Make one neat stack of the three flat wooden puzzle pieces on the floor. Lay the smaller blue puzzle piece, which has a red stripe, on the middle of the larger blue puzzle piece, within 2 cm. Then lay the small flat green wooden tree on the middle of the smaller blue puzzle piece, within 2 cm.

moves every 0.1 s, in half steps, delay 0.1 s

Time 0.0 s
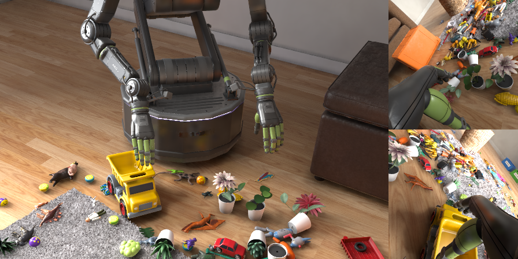C532 R467730580500600500524500403096t515488623i521606624m504606625r487607622l472604602e415651656 L566714580501600499476501597096t515512623i521394624m504394625r487393622l472396602e570655679

hold
Rt507504501i500503499m500501500
Rt537527501i501509496m500509499r500504499 L498500498
R498500500t557557487i503525486m500522495r499513495l497504497
Rt548581466i505530479m500538483r497528485l494509493
Rt508585454i504527478m501534480r496530480l490516486
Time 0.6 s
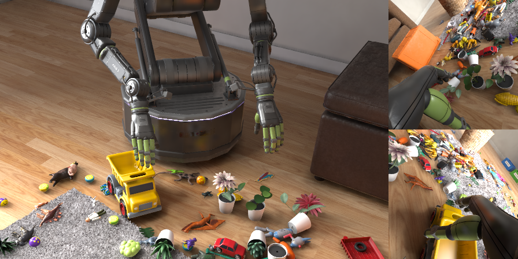C532 R467730580500600500524500403072t575543611i524628612m504632619r486623615l469607601e415651656 L566714580501600499477501597096t515512623i521394624m504394625r487393622l472396602e570655679

Rt485558465m501520484r496520485l491516485
Rt480528484i501505495m500508492r498509492l495507493
Rt488508497i501502497m500501499l498502497
Rt494498506i502493507m500476517r501488510l499498501
Rt491489513i502482514m500418518r503439521l502474513
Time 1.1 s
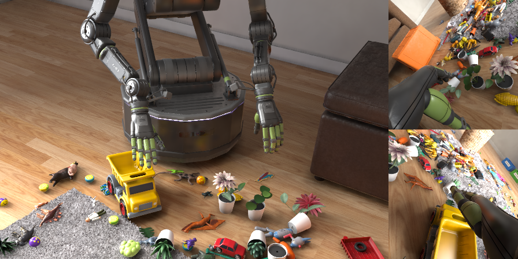C532 R467730580500600500524500403026t558600578i527638604m504645610r483640603l461617592e415651656 L565714580501600499477501597096t515512623i521394624m504394625r487393622l472396602e569655679

Rt484483515i502477516m501394477r506402492l511434505
Rt478481514i502485509m501424440r506416448l516424470
Rt483490505i501488506m501473447r503461440l511453450
Rt491497498i500492503r501495466l507487464
Rt498498499m500501494
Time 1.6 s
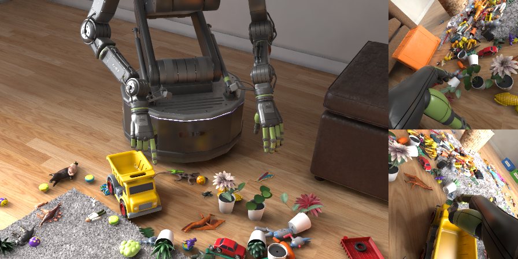C532 R467730580500600500524500403000t533581594i529612621m505540566r490537561l478536559e415651656 L565714580501600499477501597096t515512623i521394624m504394625r487393622l472396602e569655679

Rt500497501l501501495 Lt503500501i500497499m500496500r500497499l499498499
Rt500497501m500500499l500502497 Lt503485501i502490495m500483495r498482492l497494496
Rt500498500l500501497 Lt501478502i502492496m500481493r497482492
Lt500477500i502492496m501481492r497482490
Li501492496m500482490r498485490
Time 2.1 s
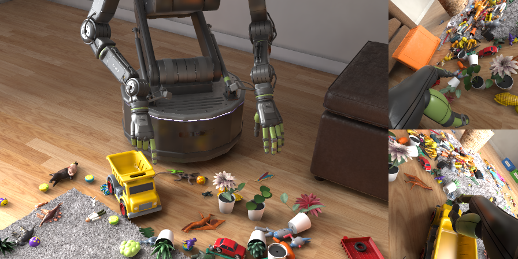C532 R467730580500600500524500403000t533578594i529609621m505540564r490537559l478537554e415651656 L565714580501600499477501597095t517491625i523389622m504373619r485374613l470391599e569655679

Lm500486492r499488491
Li501492496m500490494
Li501492495m500493496
Li501493495m500494497
Li501493495m500495497
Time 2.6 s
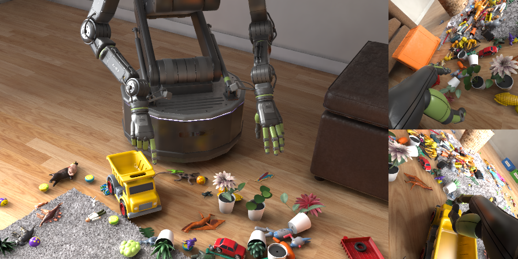C532 R467730580500600500524500403000t533578594i529609621m505540564r490537559l478537554e415651656 L565714580501600499477501597096t517485624i524380617m504355609r484362604l469391599e570655679

Li500493495m500495496l500499499
Li500493495m500495496
Li500493495m500495496
Lt501500500i501493495m500497497
Lt502500501i501493495
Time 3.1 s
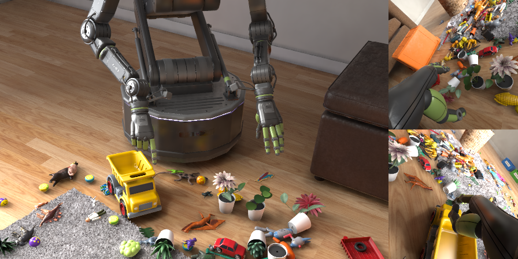C532 R467730580500600500524500403000t533578594i529609621m505540564r490537559l478537554e415651656 L565714580501600499477501597096t518485624i524373613m504347603r484362604l470393600e570655679

Lt503500500i501493494
L506502501i501494494
hold
Lt501500500i500495495
hold
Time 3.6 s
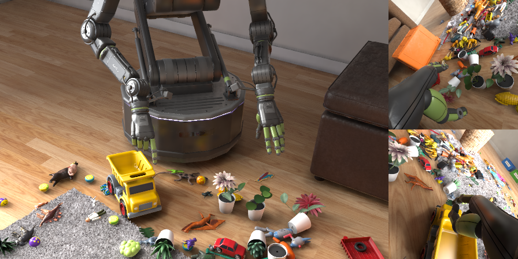C532 R467730580500600500524500403000t533578594i529609621m505540564r490537559l478537554e415651656 L566714580501600499477501597096t521485624i525367609m504347602r484362604l470392600e570655679

hold
R478496499504500501500 L505514515504500501500
R453490500508498502500 L509530533507500504500
R430488501509496504500 L516544549509502504500
R418486502511496505500 L520554558511502505500
R409484502514496503500 L518560564511502505500
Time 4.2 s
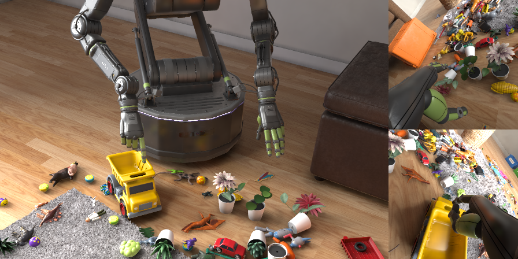C532 R453727581497600507526507404000t533578594i529609621m505540564r490537559l478537554e403645653 L569723590498600506478494597096t521485624i525367608m504347602r484362604l470392600e573654685

R407486504514496503500 L520562568513502505500
R408494510513496505500 L520562568513502505500
R408504518515496505500 L520562568513502505500
R410516527516496504500 L520562568513502505500
R415524532516496504500 L520562568513502505500
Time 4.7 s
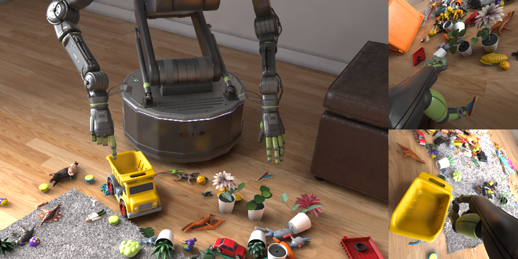C532 R427727586494598520529521407000t533578594i529609621m505540564r490537559l478537554e387631649 L574740610494598518480481596096t521485624i524367608m504347602r484362604l470392600e577653691

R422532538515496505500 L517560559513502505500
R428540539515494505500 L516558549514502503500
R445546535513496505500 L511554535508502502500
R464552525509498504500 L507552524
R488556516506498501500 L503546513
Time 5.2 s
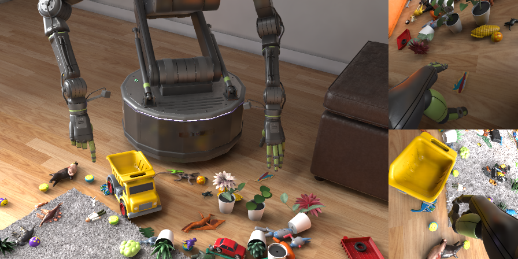C532 R409739595489594532531534411000t533578594i529609621m505540564r490537559l478537554e385628645 L578756622492596527482472594096t521485624i525367608m504347602r484362604l470392600e578653689

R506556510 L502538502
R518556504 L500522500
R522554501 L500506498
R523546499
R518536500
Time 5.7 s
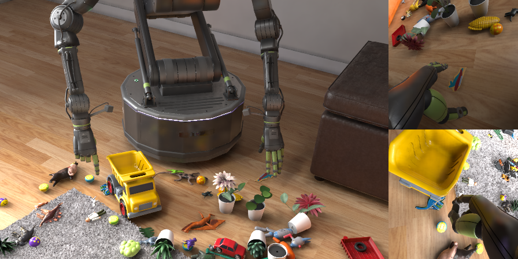C532 R413754597489594533531535412000t533578594i529609621m505540564r490537559l478537554e396638642 L578761623492596527482472594096t521485624i525367608m504347602r484362604l470391600e576653685

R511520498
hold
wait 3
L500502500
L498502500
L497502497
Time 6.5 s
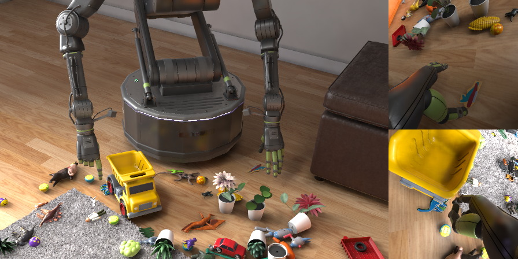C532 R415756597488594532531534412000t533578594i529609621m505540564r490537559l478537554e399640641 L578761623492596527482472594096t521485624i525367608m504347602r484362604l470391599e576653685

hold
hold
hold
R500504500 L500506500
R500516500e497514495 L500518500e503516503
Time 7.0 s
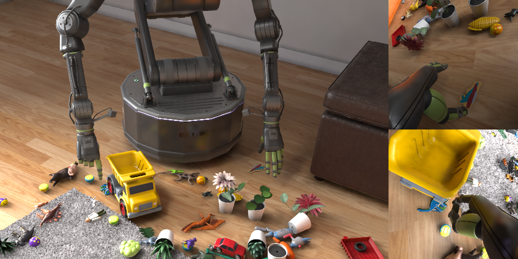C532 R414757597488594532531534412000t533578594i529609621m505540564r490537559l478537554e399640641 L577761622492596527482472594096t521485624i525367608m504347602r484362604l470391599e576653684

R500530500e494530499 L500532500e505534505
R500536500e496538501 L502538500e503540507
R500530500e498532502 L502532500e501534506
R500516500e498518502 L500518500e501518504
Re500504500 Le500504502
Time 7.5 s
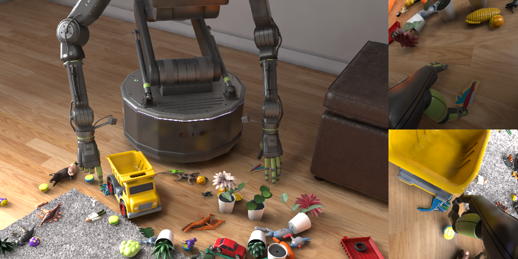C532 R414764597488594532531535412000t533578594i529609621m505540564r490537559l478537554e398648641 L577769623492596527482472594096t521485624i525367608m504347602r484362604l470391599e576662685

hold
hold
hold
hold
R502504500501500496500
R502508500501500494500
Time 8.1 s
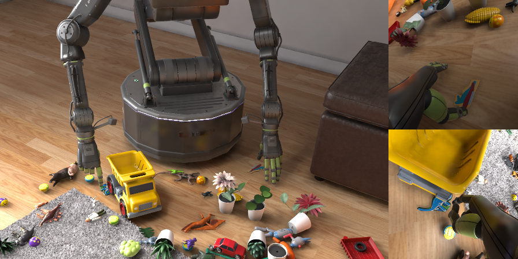C532 R415764597489594533532534412000t533578594i529609621m505540564r490537559l478537554e399647640 L577769623492596527482472594096t521485624i525367608m504347602r484362604l470391599e576661684

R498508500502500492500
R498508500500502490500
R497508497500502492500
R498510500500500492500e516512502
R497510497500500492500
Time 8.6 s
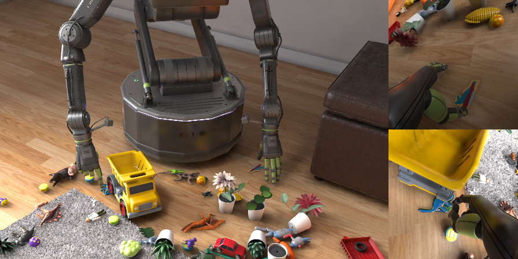C532 R414767596496594533533532411000t533578594i529609621m505540564r490537559l478537554e402649638 L577769622492596527482472594096t521485624i525367608m504347602r484362604l470391599e576662684

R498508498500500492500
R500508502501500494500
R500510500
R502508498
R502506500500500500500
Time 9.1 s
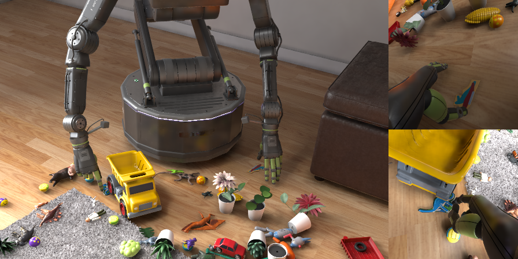C532 R414770596502594534535531411000t533578594i529609621m505540564r490537559l478537554e409653638 L577769623492596527482472594096t521485624i525367608m504347602r484362604l470391599e576662685

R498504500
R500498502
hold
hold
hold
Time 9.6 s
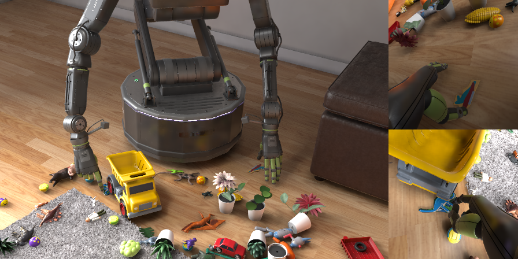C532 R414770597502594533535531411000t533578594i529609621m505540564r490537559l478537554e409653638 L577769623492596527482472594096t521485624i525366608m504347602r484362604l470391599e576662685

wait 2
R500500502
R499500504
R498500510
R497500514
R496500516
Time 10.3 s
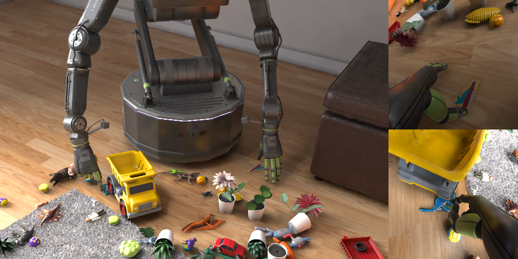C532 R414770598502594533535531411000t533578594i529610621m505540564r490537559l478537554e407653639 L577769623492596527482472594096t521485624i525366608m504347602r484362604l470391599e576662685

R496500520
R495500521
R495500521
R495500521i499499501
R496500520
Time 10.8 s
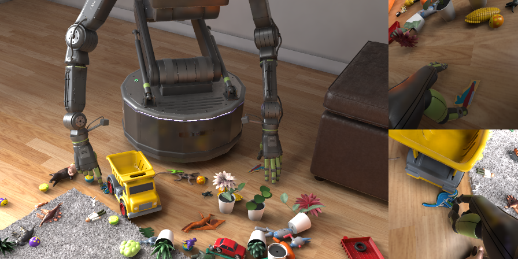C532 R413770603502594533535530411000t533578594i529610621m505540564r490537559l478537554e404652644 L577769623492596527482472594096t521485624i525366608m504347602r484362604l470391599e576662684

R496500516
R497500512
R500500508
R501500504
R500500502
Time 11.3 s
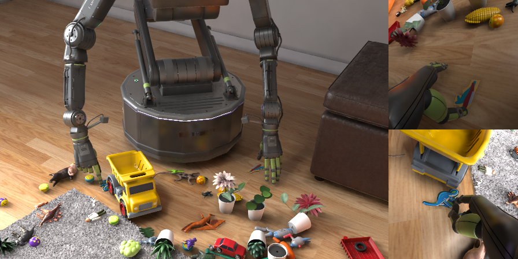C532 R412770607502594533535530411000t533578594i528611621m505540564r490537559l478537554e403652646 L577769623492596527482472594096t521485624i525366607m504347602r484362604l470391599e576662684

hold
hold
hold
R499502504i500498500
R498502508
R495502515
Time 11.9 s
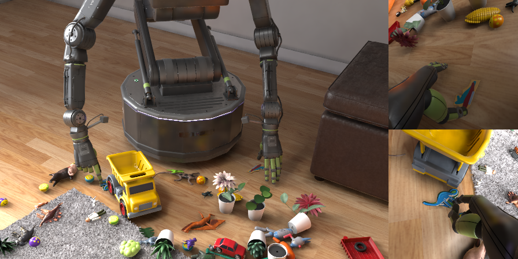C532 R412770607502594533535530411000t533578594i529610621m505540564r490537559l478537554e403652647 L577769623492596527482472594096t521485624i525366607m504347602r484362604l470391599e576662684

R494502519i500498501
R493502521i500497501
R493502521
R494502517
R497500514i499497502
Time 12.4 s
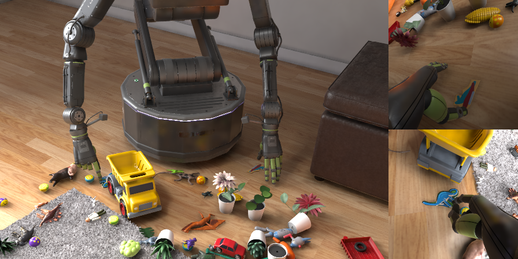C532 R410770612502594533535530411000t533578594i529610621m505540564r490537559l478537554e401652650 L577769623492596527482472594096t521485624i525366607m504347602r484362604l470391599e576662684

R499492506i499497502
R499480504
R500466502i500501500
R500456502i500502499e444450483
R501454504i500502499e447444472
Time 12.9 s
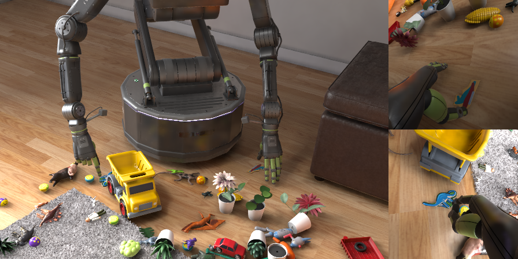C532 R410764613501594533535531411000t533578594i529609622m505540564r490537559l478537554e392644649 L577769622492596527482472594096t521485624i525366607m504347602r484362604l470391599e576662684

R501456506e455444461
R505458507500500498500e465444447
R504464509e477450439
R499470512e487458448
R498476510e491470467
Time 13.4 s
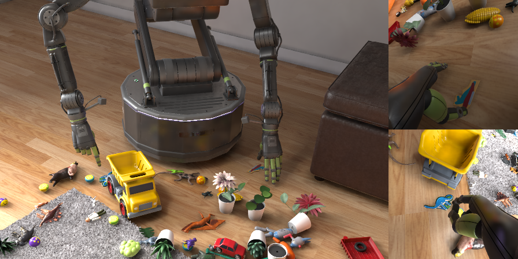C532 R409754614502595532535530411000t533578594i529609622m505540564r490537559l478537554e383630635 L577769623492596527482472594096t521485624i525366607m504347602r484362604l470391599e576662684

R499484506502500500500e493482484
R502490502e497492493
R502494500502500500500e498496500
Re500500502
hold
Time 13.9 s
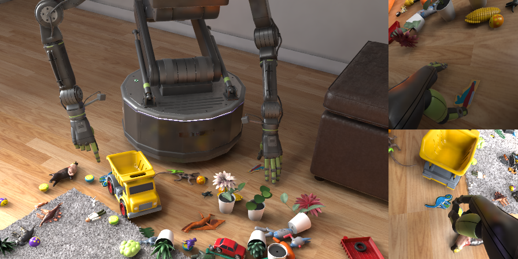C532 R409752615502594533535531411000t533578594i529609622m505540564r490537559l478537554e383627633 L577769623492596527482472594096t521485624i525365607m504347602r484362604l470391599e576662684

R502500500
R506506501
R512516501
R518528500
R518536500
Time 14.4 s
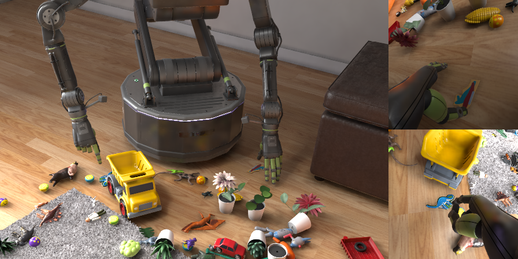C532 R411755615502594533535531411000t533578594i529609622m505540564r490537559l478537554e385631633 L577769623492596527482472594096t521485624i525365607m504347602r484362604l470391599e576662684

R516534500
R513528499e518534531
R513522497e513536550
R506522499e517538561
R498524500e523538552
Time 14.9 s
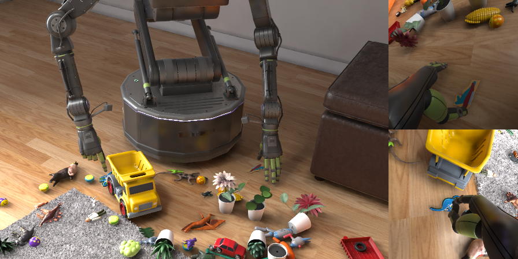C532 R415764615502594534535531412000t533578594i529610622m505540564r490537559l478537554e390642644 L577769622492596527482472594096t521485624i525365607m504347602r484362604l470391599e576662684

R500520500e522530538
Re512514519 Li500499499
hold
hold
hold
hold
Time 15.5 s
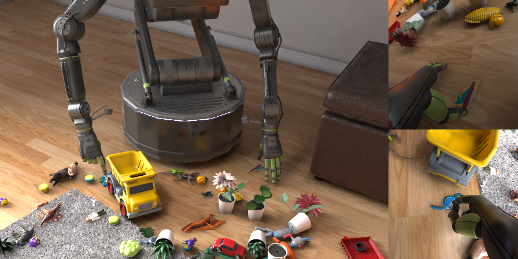C532 R415766615502594534535531412000t533578594i529610622m505540564r490537559l478537554e394646648 L577769623492596527482472594096t521485624i525365607m504347602r484362604l470391599e576662685

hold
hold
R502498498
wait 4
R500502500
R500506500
